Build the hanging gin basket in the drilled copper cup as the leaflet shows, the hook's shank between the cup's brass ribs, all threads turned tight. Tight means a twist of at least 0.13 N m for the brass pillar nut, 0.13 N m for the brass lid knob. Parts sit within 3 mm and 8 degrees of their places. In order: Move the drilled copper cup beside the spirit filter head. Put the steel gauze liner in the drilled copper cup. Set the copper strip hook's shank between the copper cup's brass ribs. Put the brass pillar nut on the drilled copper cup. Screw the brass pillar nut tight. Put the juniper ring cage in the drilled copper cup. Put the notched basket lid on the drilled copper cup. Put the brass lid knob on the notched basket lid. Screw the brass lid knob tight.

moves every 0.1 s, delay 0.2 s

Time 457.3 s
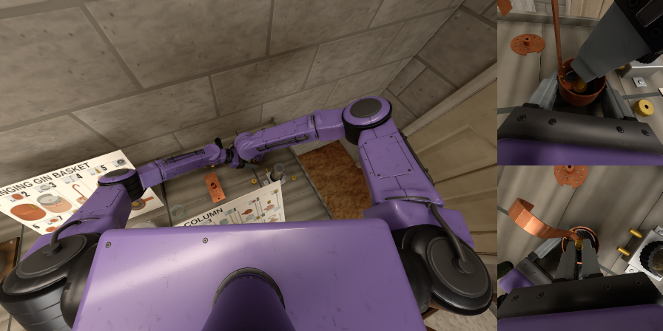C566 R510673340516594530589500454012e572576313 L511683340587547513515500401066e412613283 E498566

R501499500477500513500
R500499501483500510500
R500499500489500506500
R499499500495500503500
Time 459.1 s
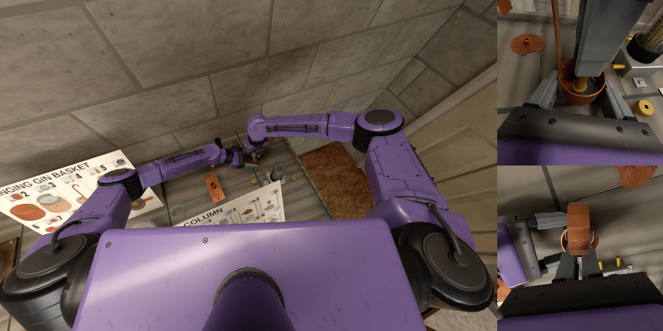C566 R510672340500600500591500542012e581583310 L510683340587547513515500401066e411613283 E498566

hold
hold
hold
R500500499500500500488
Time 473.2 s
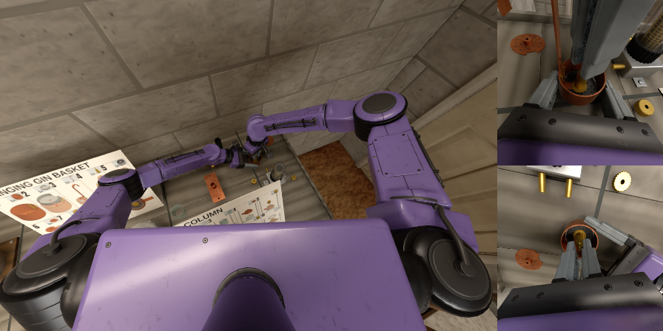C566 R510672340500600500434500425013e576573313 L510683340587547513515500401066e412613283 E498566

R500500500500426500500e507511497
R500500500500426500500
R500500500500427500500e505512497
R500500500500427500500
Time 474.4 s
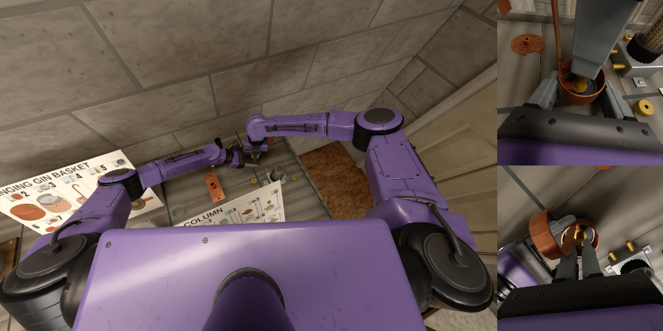C566 R510672340500600499600500503013e580582311 L511683340587547513515500401066e411613283 E498566

R499500500500469500500
R500500500
hold
hold
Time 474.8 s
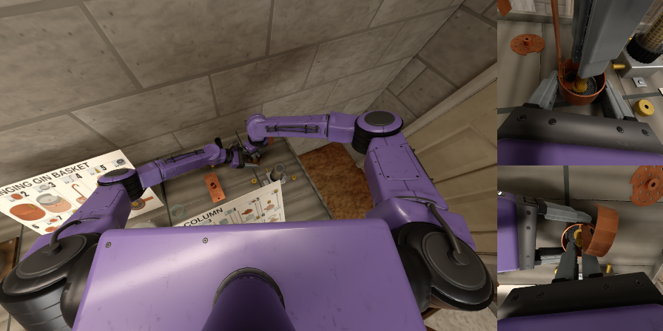C566 R510672340500600500580500560013e581584310 L511683340587547513515500401066e411613283 E498566

hold
R500500499500500500488
hold
hold
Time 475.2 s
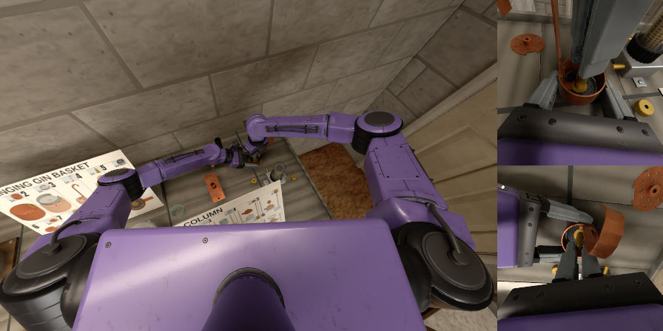C566 R510672340500600500578500563013e581584310 L510683340587547513515500401066e411613283 E498566

hold
R500500500500503500500
R500500500500521500500
R500500500500542500500e499496501
R500500500500561500500
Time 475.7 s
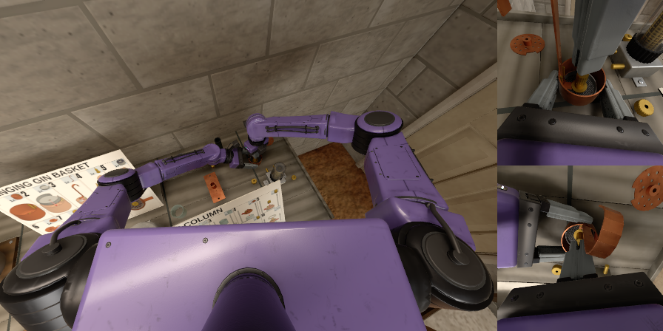C566 R510672340500600500578500562003e581584310 L510683340587547513515500401066e411613283 E498566

R500500500500570500500e498493502
R500500500500573500500e498493502
R500500500500573500500
R500500500500573500500e497493502
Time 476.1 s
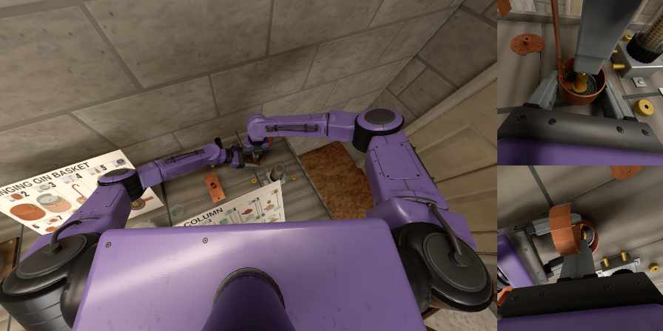C566 R510672340500600500600500508003e581582311 L510683340587547513515500401066e411613283 E498566

R500500500500574500500
R500500499500574499500e496493502
R500500499500574499500
R500500499500574499500e496492502
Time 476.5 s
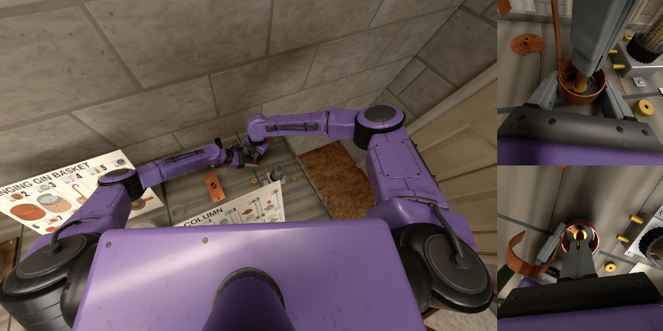C566 R510672340500600500577500436003e580580311 L510683340587547513515500401066e411613283 E498566

R500500500500574500500
R500500500500574500500e496491502
R500500500500574500500
R500500500500574500500e495490502
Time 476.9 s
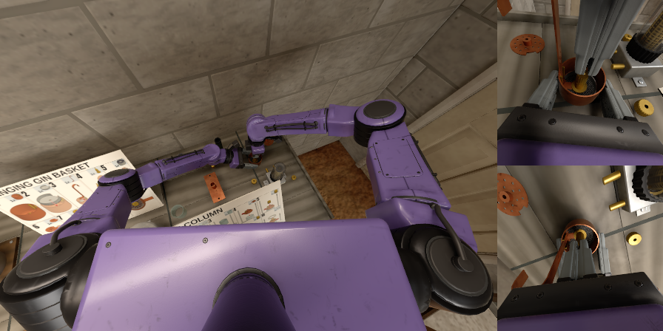C566 R510672340500600500510500401003e578577312 L510683340587547513515500401066e411613283 E498566

R500500499500573500500
R500499499500573500500e495490502
R500499499500574500500
R500499499500574500500e493490502
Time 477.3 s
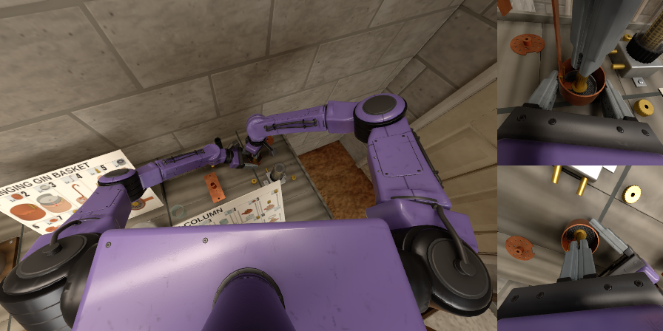C566 R510672340500600500438500422003e577574313 L510683340587547513515500401066e411613283 E498566

R500499500500574500500
R500499500500574500500e493487501
R500499500500574500500
R500499500500574500500e491487501
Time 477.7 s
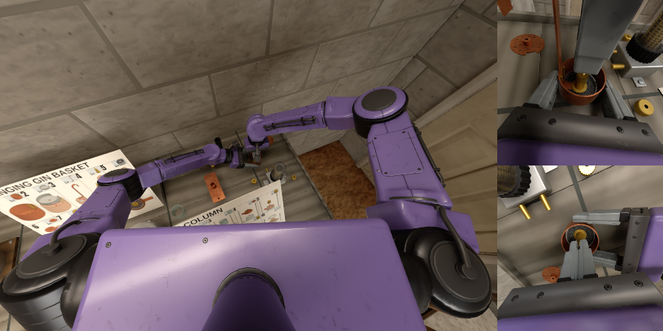C566 R510672340500600500401500488003e575570313 L510683340587547513514500401066e411613283 E498566

R500500499500574500500
R500499499500574500500e489487501
R500499499500570500500
R500499499500552500500
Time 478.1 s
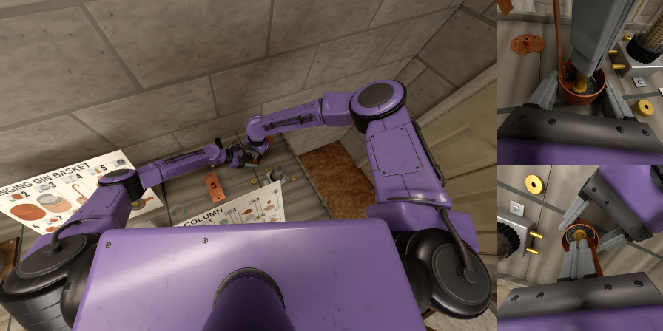C566 R510672340500600500421500561003e571567314 L510683340587547513515500401066e411613283 E498566

R500499500500531500500
hold
hold
hold
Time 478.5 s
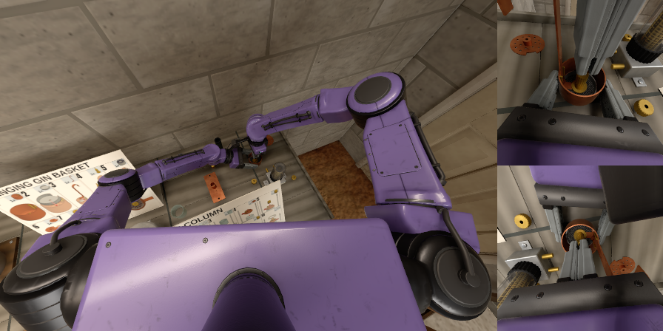C566 R510672340500600500463500593003e568563314 L511683340587547513515500401066e411613283 E498566

hold
R500499499500500500510
R500499499500500500509
hold
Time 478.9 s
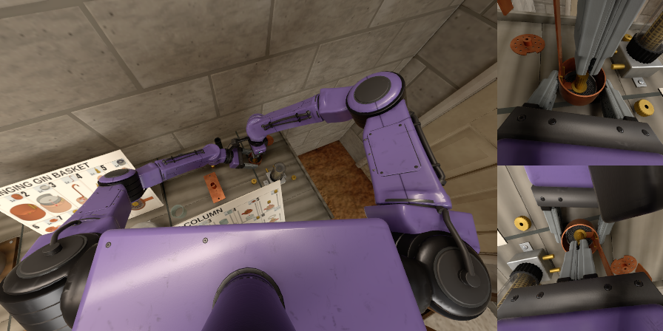C566 R510672340500600500465500594006e568562314 L510683340587547513515500401066e411613283 E498566

hold
R500500500500496500500
R500500500500478500500e506507500
R500500500500457500500
R500500500500440500500e512516500
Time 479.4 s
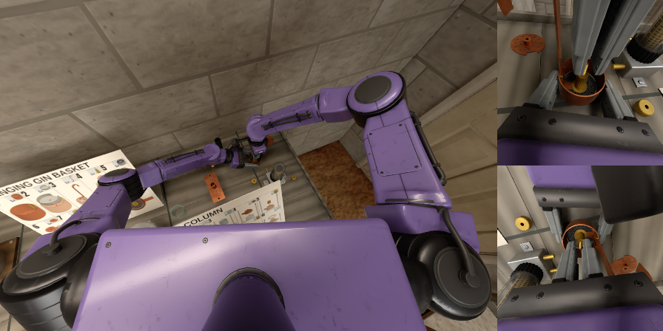C566 R510672340500600500465500594012e568562314 L510683340587547513515500401066e411613283 E498566

R500500500500431500500
R500500500500428500500e514516498
R500500500500427500500
R500500500500427500500e512516498
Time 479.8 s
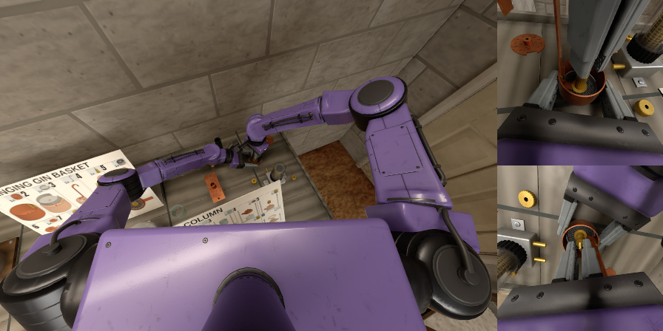C566 R510672340500600500424500565012e571565314 L510683340587547513515500401066e411613283 E498566

R501500500500427500500
R500500499500427500500
R500500500500427500500e508512498
R500500500500426500500
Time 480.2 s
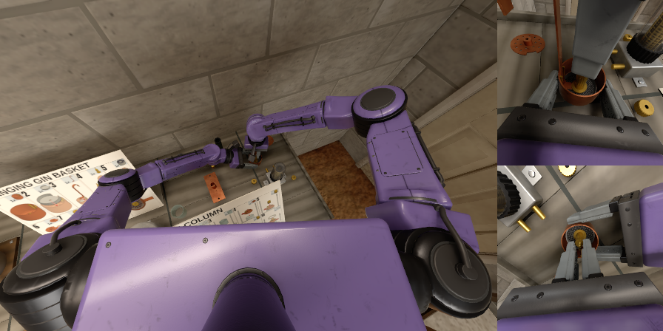C566 R510672340500600500400500493012e574570313 L510683340587547513515500401066e411613283 E498566

R500500500500426500500e506514498
R501500501500426500500
R500500500500427500500e507513497
R500500500500427500500
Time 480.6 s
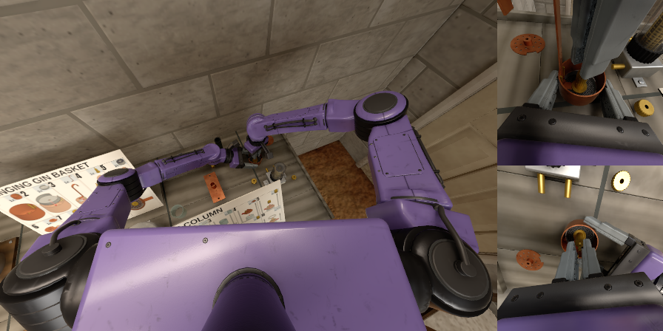C566 R510671340500600500433500426012e577573313 L511682340587547513515500401066e411613283 E498566

R500500499500427500500e507511497
R500500500500427500500
R500500499500426500500e506509497
R500500500500426500500
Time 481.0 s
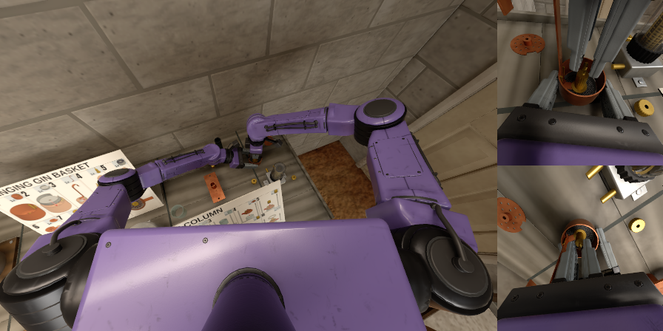C566 R510672340500600500504500400012e578577312 L510683340587547513515500401066e411613283 E498566

R500500500500426500500e505510497
R500500500500427500500
R500500500500427500500e504510497
R500500500500427500500
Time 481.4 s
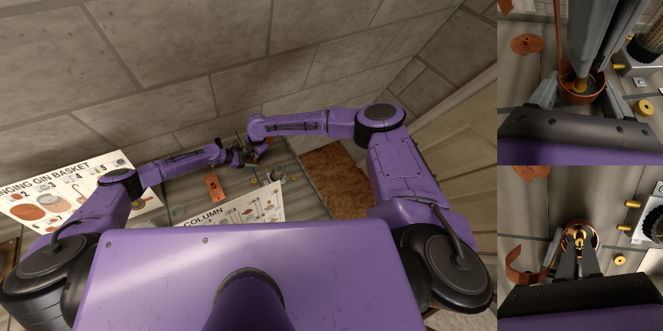C566 R510672340500600500573500431012e579579311 L510683340587547513515500401066e411613283 E498566

R500500500500426500500e503510497
R500500500500426501500
R500500500500430501500e504509497
R500500499500448501500
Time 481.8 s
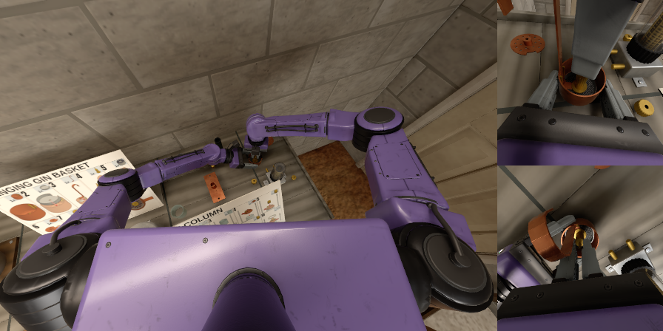C566 R510672340500600500600500501012e580582311 L510683340587547513515500401066e411613283 E498566

hold
R500500500500487500500
hold
hold
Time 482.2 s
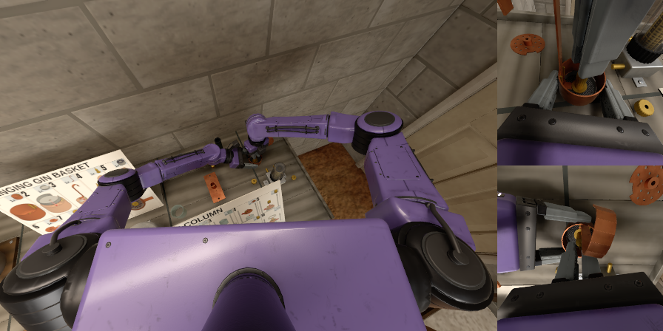C566 R510672340500600500581500559012e581584310 L510683340587547513515500401066e411613283 E498566

hold
R500500500500500500488
hold
hold
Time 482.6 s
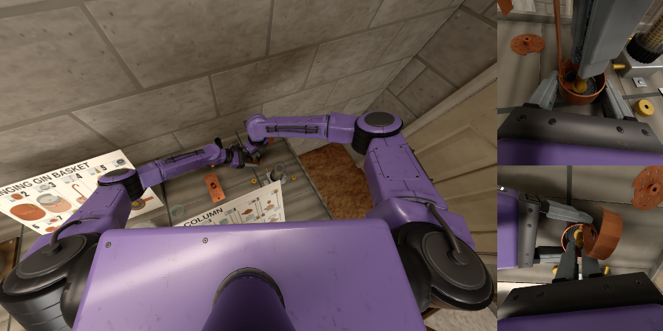C566 R510672340500600500579500562012e581584310 L511683340587547513515500401066e411613283 E498566

hold
R500500499500504500500
R500500499500523500500
R500500499500546500500e500495501
R500500500500564500500
